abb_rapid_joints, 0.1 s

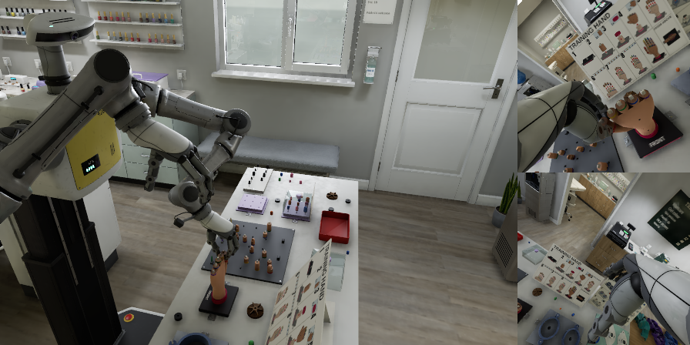R joints 69 75 -25 117 -100 102 -128, 516 -260 572, 0 0 -100, 100 0 0, 104, tips 9 -10 133, 25 112 135, 7 113 135, -11 113 131. L joints 67 34 -107 124 17 -88 123, 493 26 144, 2 1 -100, -100 -2 -2, 12, tips 16 -37 134, 25 -64 135, 6 -66 135, -11 -46 61. Torso joints 885. Base. Camera 812 -812 951, -20 85 -49, 97 24 1
T_ROB_R: MoveAbsJ [69.5,74.9,-24.9,117.0,-100.0,101.9,-127.7], vmax, fine, tool0;
T_ROB_R: g_MoveTo 103.7;
T_ROB_R: Set_thumb [8.8,-10.0,133.1];
T_ROB_R: Set_index [24.9,112.2,134.9];
T_ROB_R: Set_middle [6.5,112.7,135.3];
T_ROB_R: Set_ring [-11.4,113.1,131.3];
T_ROB_L: MoveAbsJ [67.2,33.7,-107.1,124.2,17.4,-88.2,122.5], vmax, fine, tool0;
T_ROB_L: g_MoveTo 11.6;
T_ROB_L: Set_thumb [16.3,-37.2,134.3];
T_ROB_L: Set_index [25.1,-64.0,135.0];
T_ROB_L: Set_middle [6.1,-66.0,135.4];
T_ROB_L: Set_ring [-10.6,-46.1,60.5];
Set_torso [885.0];
Set_base [0.0,0.0,0.0];

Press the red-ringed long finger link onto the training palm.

T_ROB_R: MoveAbsJ [69.5,74.9,-24.9,117.2,-99.9,101.9,-127.5], vmax, fine, tool0;
T_ROB_L: MoveAbsJ [67.2,33.8,-107.0,124.5,17.4,-88.3,122.5], vmax, fine, tool0;
T_ROB_L: g_MoveTo 0.0;
T_ROB_L: Set_thumb [18.4,-59.4,126.0];
T_ROB_L: Set_index [23.4,-54.1,131.4];
T_ROB_L: Set_middle [5.9,-54.7,130.6];
T_ROB_L: Set_ring [-10.7,-46.1,60.4];
Set_base [-0.1,0.0,0.0];
